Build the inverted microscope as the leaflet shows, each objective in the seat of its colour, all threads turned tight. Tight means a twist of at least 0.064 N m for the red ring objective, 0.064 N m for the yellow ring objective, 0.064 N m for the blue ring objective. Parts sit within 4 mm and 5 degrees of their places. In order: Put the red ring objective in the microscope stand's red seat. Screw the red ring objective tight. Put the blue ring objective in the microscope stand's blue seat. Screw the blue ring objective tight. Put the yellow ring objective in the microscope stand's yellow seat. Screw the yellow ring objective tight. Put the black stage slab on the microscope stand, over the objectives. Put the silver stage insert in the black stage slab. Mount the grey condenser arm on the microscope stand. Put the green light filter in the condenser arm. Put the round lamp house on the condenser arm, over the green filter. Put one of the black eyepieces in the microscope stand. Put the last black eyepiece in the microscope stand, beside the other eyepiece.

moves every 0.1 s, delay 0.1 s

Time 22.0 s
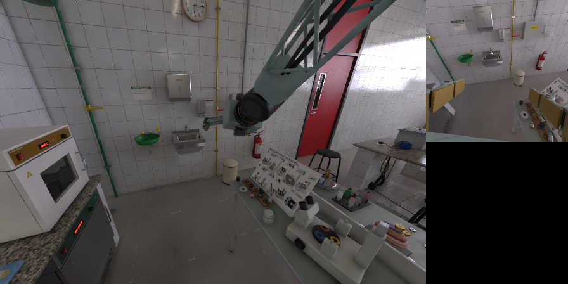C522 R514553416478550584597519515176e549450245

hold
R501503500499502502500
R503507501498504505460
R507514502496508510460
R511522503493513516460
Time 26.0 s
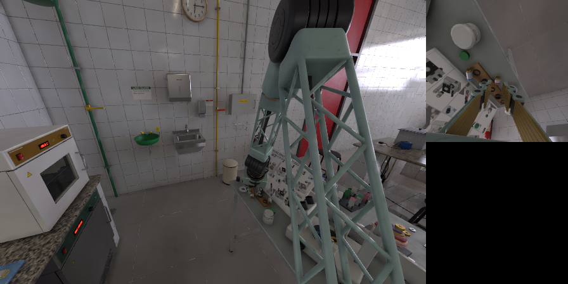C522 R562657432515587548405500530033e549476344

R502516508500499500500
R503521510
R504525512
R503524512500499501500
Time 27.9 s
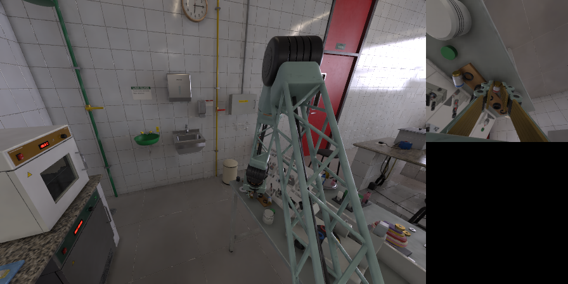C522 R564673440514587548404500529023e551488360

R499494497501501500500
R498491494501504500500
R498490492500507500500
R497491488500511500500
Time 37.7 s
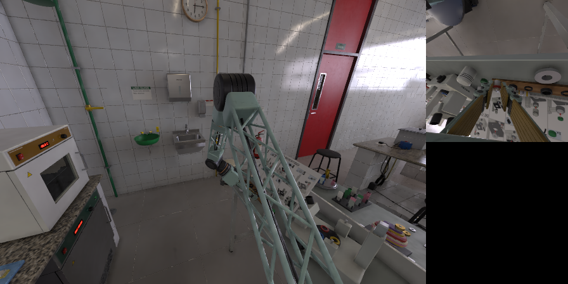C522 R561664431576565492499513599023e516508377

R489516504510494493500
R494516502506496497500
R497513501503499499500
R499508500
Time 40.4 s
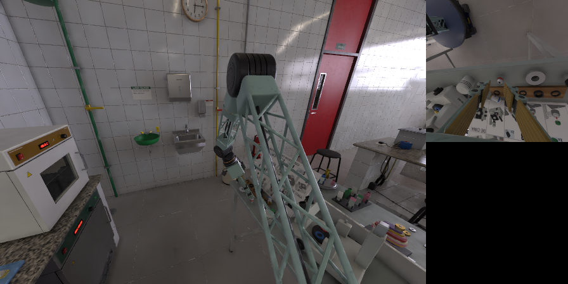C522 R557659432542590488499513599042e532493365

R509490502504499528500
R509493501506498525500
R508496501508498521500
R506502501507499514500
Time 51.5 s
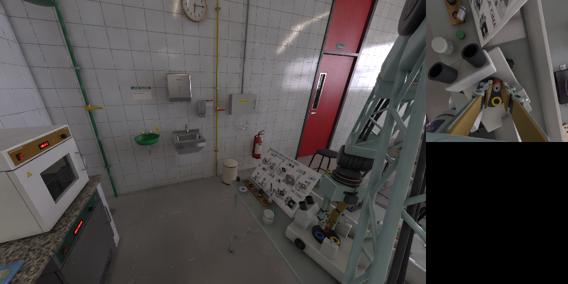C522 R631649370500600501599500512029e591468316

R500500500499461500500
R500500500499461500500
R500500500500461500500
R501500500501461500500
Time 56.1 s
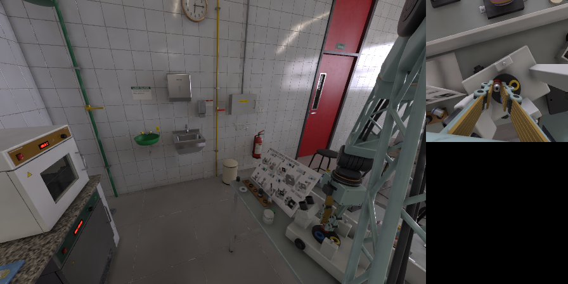C522 R632650370500600500480500402022e591468316

R500499500500539500500
R500499500500539500500
R500499500500539500500
R500499500500538500500
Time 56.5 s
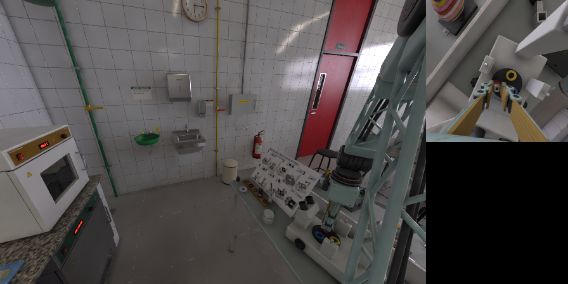C522 R631650370500600500427500431022e591468316

R500499500500539500500
R500499500500539500500
R500499500500539500500
R500499500500539500500
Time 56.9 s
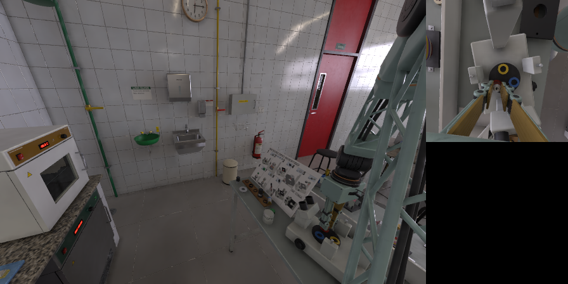C522 R631650370500600500401500485022e591468316

R500499500500539500500
R500499500501539500500
R500499500501539500500
R500499500500539500500
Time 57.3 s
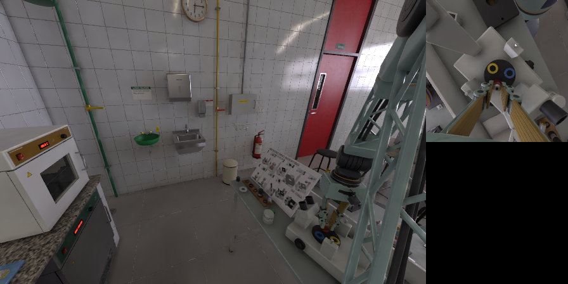C522 R631650370500600500410500544022e591468316

R500499500500539501500
R500499500500539501500
R500499500500539500500
R500499500500539500500
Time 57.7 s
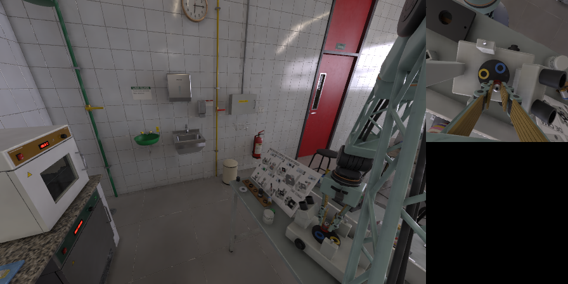C522 R631650370500600500452500588022e591468316

R500499500500539500500
R500499500500539500500
R500499500501539500500
R500499500500539500500
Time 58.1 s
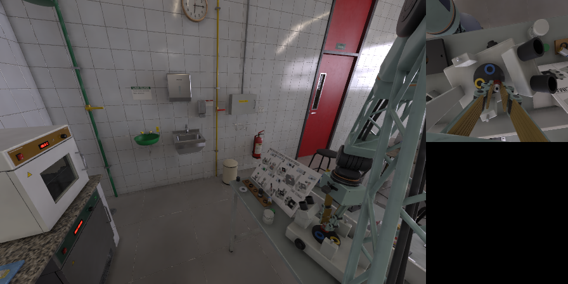C522 R631650370500600500510500599022e591468316

R500499500500539500500
R500499499501539500500
R500499499501539500500
R500499500500539500500
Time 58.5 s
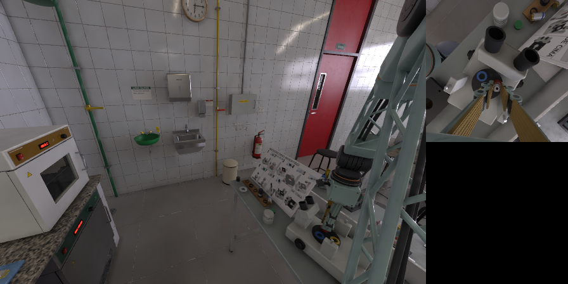C522 R631650370500600501566500576022e591468316

R500499500500539500500
R500499500500539500500
R500499500500539500500
R500499499500539500500
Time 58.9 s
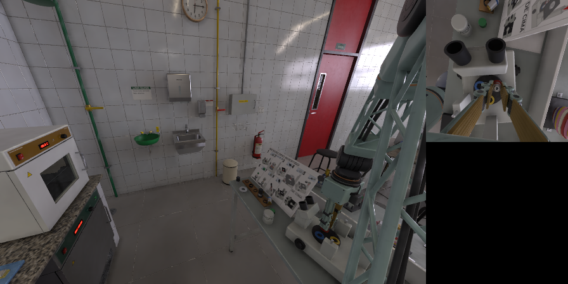C522 R631650370500600500597500525022e591468316

R500499499501538500500
R500499499500530500500
R500499500500521500510
R500499500500513501506
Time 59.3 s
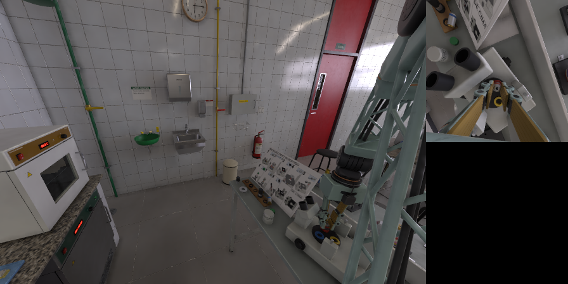C522 R631650370500600500597500474022e591468316

hold
R500499500499488500500
R500500499500470499500
R500500500500462500500
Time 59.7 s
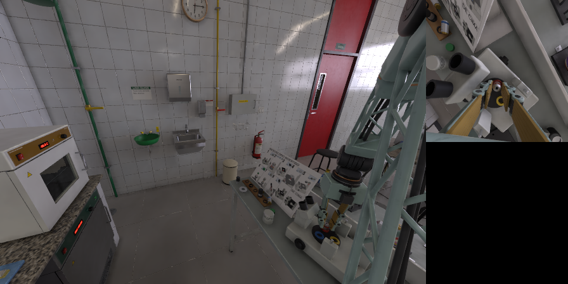C522 R631649370500600500598500480029e591468316

R500500500500461500500
R500500501500461500500
R500500500500461500500
R500500500500461500500
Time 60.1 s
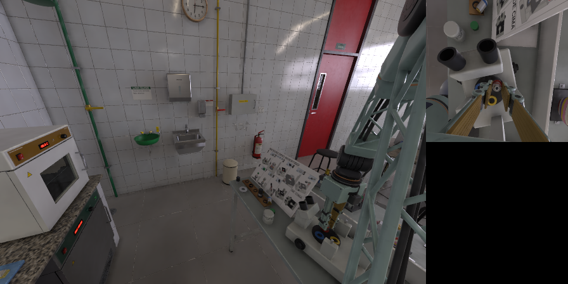C522 R631649370500600500592500540029e591468316

R500500500500461500500
R500500500500461500500
R500500500500461500500
R500500500500461500500
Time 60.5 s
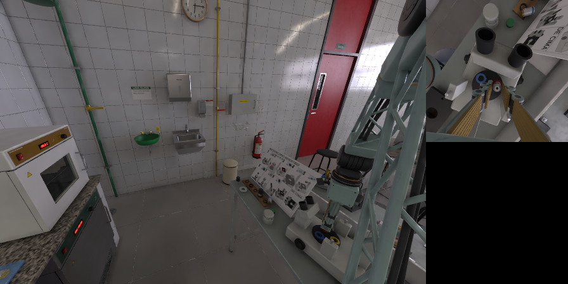C522 R631649370500600500553500585029e591468316

R500500500500461499500
R500500500500461499500
R500500500500461500500
R500500500500461500500
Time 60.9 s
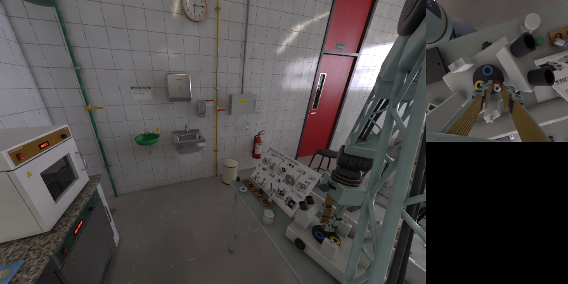C522 R631649370500600500494500600029e591468316

R500500500500461500500
R500500500500461500500
R500500500499461500500
R500500500499461500500
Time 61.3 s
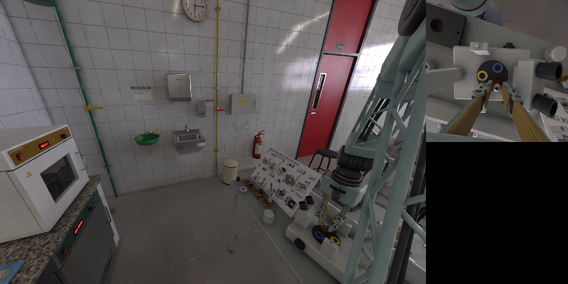C522 R631649370500600500438500579029e591468316

R500500500500461500500
R500500500500461500500
R500500500500461500500
R500500500500461500500
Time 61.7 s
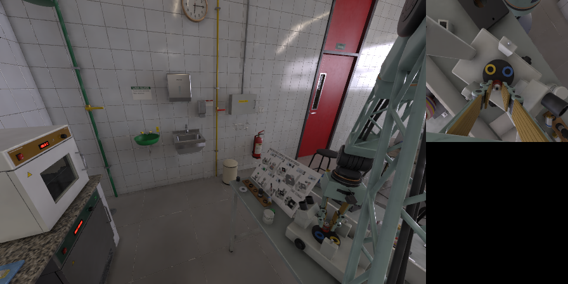C522 R631649370500600500404500529029e591468316

R500500500500462500500
R500500500500462500500
R500500500500461500500
R500500500501461500500
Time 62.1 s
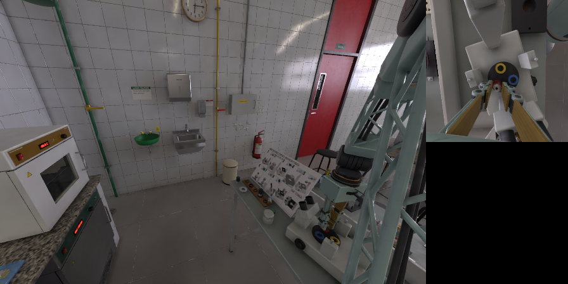C522 R631649370500600500405500469029e591468316

R500500500501461500500
R500500500500461500500
R500500500500461499500
R500500500500461499500
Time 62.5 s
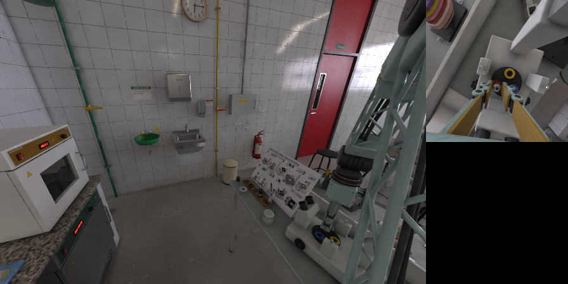C522 R631649370500600500439500421029e591468316

R500500500500461500500
R500500500500461500500
R500500500500461500500
R500500500500462500500
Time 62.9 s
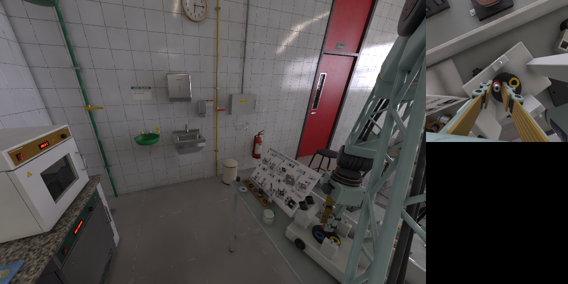C522 R631649370500600500496500400029e591468316

R500500500500468500500
R500500500500477500486
R500500500500486500500
R500500500500493500500
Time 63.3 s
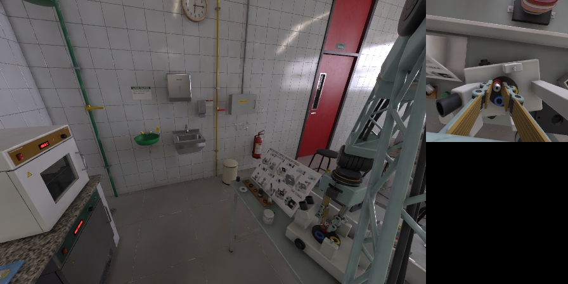C522 R631649370500600500539500408026e591468316

hold
hold
R500500500500500500500
R500500500500500500490
hold
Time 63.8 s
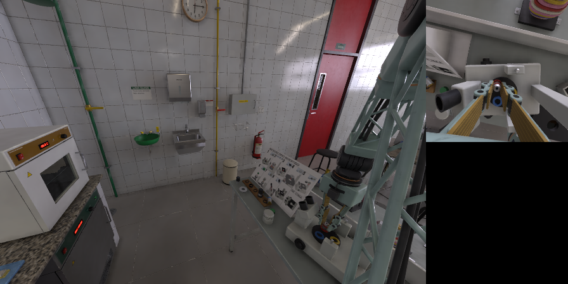C522 R631649370500600500542500409022e591468316

hold
R500500500500517500500
R500500500500534500500
R500500500500539500500
R500500500500539500500
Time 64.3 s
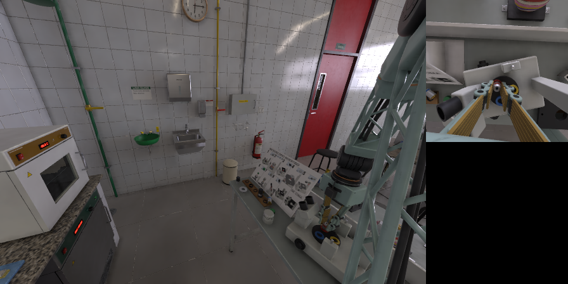C522 R631649370500600500510500400022e591468316

R500500500500538500500
R500500500500538500500
R500500500500539500500
R500500500500539500500
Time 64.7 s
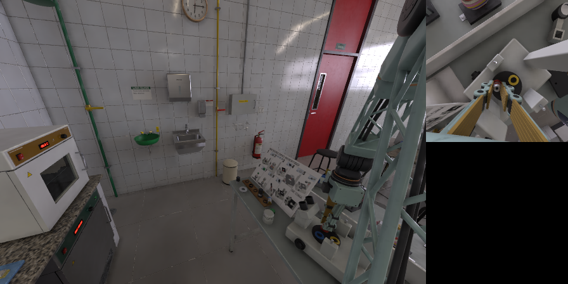C522 R631650370500600500452500412022e591468316

R500500499500539501500
R500500499500539501500
R500500499500539500500
R500499500499539500500
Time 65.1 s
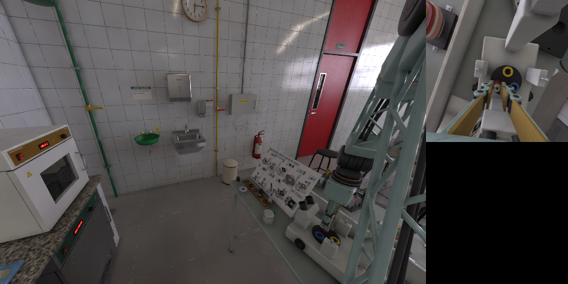C522 R631650370500600501410500456022e591468316

R500499500500539500500
R500499499500539500500
R500499499500539500500
R500499499500539501500
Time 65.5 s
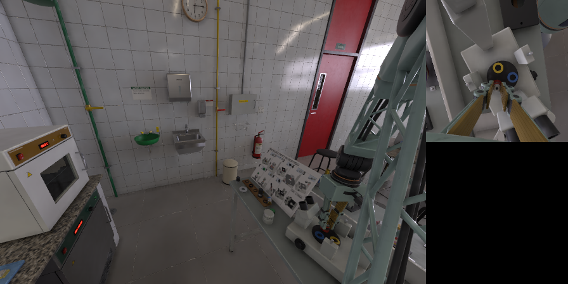C522 R631650370500600500401500515022e591468316

R500499499500539501500
R500499499500539500500
R500499500500539500500
R500499500500539500500
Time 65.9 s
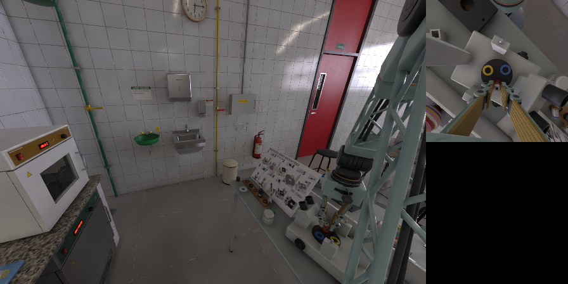C522 R632650370501600500427500569022e591468316

R500499500500539501500
R500499499500539500500
R500499499500539500500
R500499500500539500500
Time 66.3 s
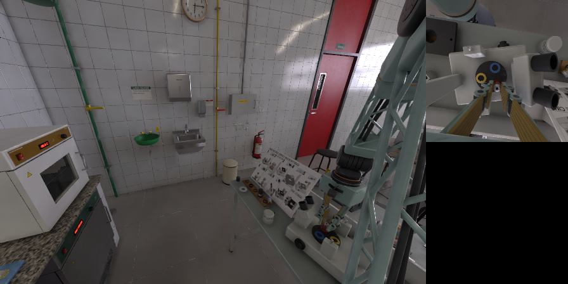C522 R632650370500600500480500598022e591468316

R500499500500539501500
R500499500500539500500
R500499499500539500500
R500499500500539500500
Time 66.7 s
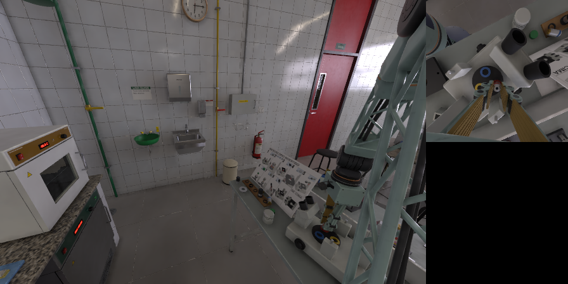C522 R632650370500600500539500592022e591468316

R500499500500539500500
R500499500500539500500
R500499500501539500500
R500499500501539500500
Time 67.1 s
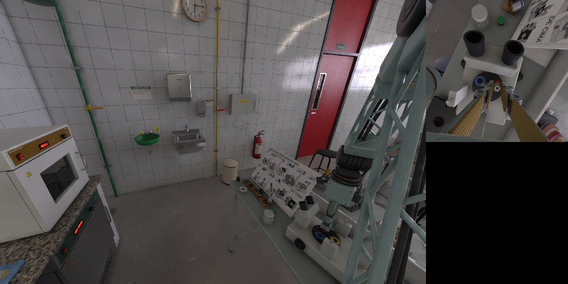C522 R631650370500600500585500553022e591468316

R500499500500539500500
R500499500500539500500
R500499500500538500500
R500499500500531500500
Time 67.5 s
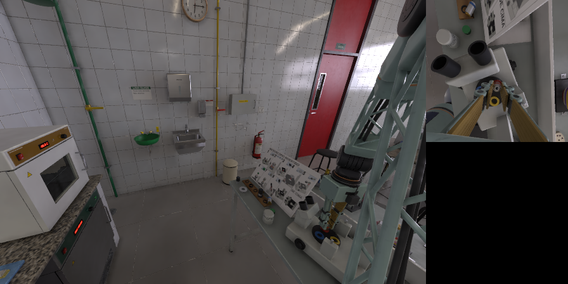C522 R631650370500600500600500495022e591468316

R500499500500522500510
R500499500500513500506
R500499500500505500500
R500499500500488500500
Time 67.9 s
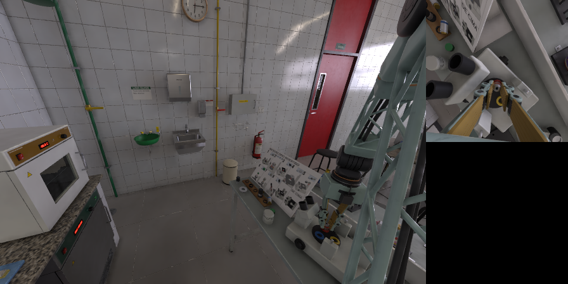C522 R631649370500600500594500466027e591468316

R500500500500470500500
R500501500500462500500
R500500500500460500500
R500500500500460500500
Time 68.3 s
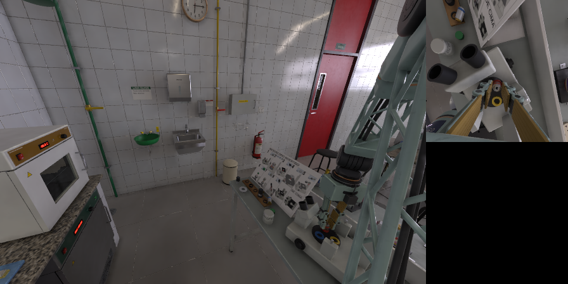C522 R631649370500600500599500510029e591468316

R500500500500461500500
R500500500500461500500
R500500500500461500500
R500500500500461500500
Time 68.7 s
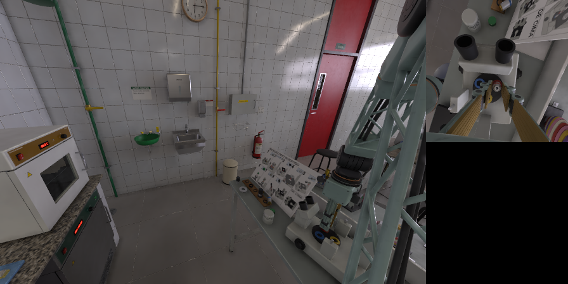C522 R631649370500600500575500566029e591468316

R500500500500461500500
R500500500500461500500
R500500500500461500500
R500500500500461500500
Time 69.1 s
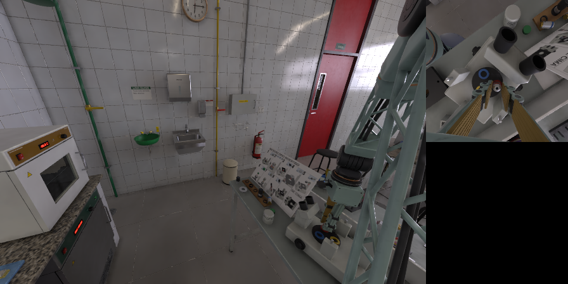C522 R631649370500600500524500597029e591468316

R500500500500461500500
R500500500500461500500
R500500500500461500500
R500500500500461499500
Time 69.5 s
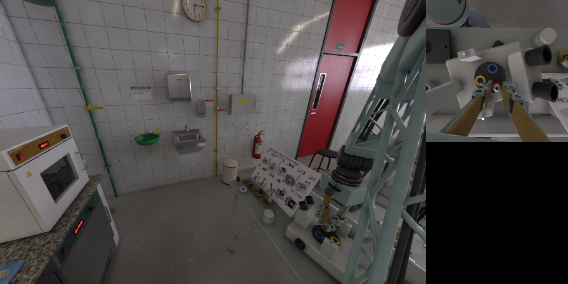C522 R631649370500600500464500593029e591468316

R500500500500461499500
R500500500500461500500
R500500500500461500500
R500500500500462500500
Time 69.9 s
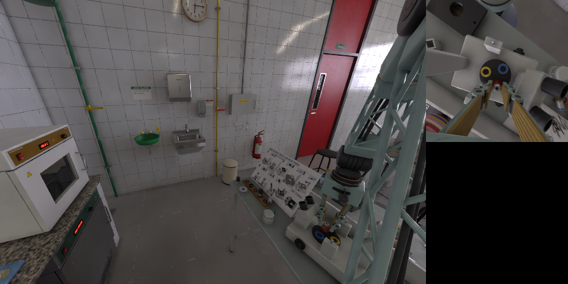C522 R631649370500600500417500556029e591468316

R500500500500461500500
R500500500500461500500
R500500500500461500500
R500500500500461500500
